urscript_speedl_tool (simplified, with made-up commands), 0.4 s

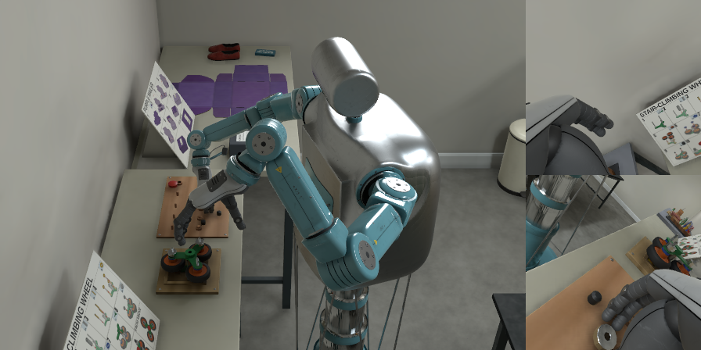R -178 1422 1840, 0 100 0, 12 0 -99, 34, tips 15 22 124, 24 71 126, 7 71 125. L -95 845 1016, 0 100 0, 96 0 29, 96, tips 15 12 123, 21 -106 124, 4 -106 125. Base. Camera 1437, 0 58 82, 100 0 0

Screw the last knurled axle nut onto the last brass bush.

right: speedl(in_tool([0.000, 0.000, 0.000, 0.00, 0.00, 0.00]), a=5)
right: rq_move(198)
right: set_thumb([0.000, 0.016, 0.000])
right: set_index([-0.002, -0.021, 0.000])
right: set_middle([0.000, -0.018, 0.000])
left: speedl(in_tool([0.000, 0.000, 0.000, 0.00, 0.00, 0.00]), a=5)
left: rq_move(0)
left: set_thumb([0.000, 0.000, 0.000])
left: set_index([0.000, 0.000, 0.000])
left: set_middle([0.000, 0.000, 0.000])
set_base([0.000, 0.000, 0.000])
